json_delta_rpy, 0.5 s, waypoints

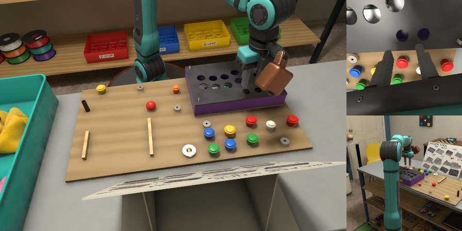R 677 128 124, 0 0 -100, 17 99 0, 37. Camera 1073 -308 610, -61 25 -75, 45 89 -6

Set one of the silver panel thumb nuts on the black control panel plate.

{"arm": {"position": {"x": 128.7, "y": 2.7, "z": -28.0}, "rotation": {"roll": 0.0, "pitch": -0.1, "yaw": 53.5}}}
